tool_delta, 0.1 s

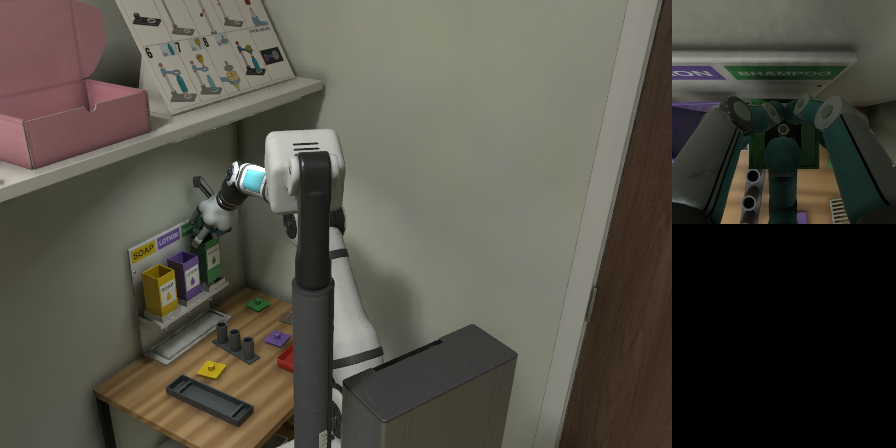R -343 743 1476, -52 79 33, 86 49 17, 29, tips 0 -12 147, 12 -3 147, 21 28 147, 12 -17 93, -33 -11 147. Camera 1802, 1 43 90, 100 -2 0

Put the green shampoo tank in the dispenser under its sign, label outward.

R495507512500500500485t500499500i499500500m488489494r500500500l515508494
